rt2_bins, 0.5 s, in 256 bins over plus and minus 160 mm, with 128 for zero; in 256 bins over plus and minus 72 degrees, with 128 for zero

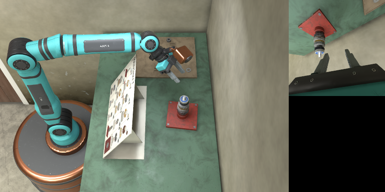R 737 25 204, 63 -28 -72, 40 92 0, 52. Base. Camera 653 -892 1399, -5 55 -83, 100 4 -4

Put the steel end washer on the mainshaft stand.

0 149 212 95 127 126 146 155 128 128 128
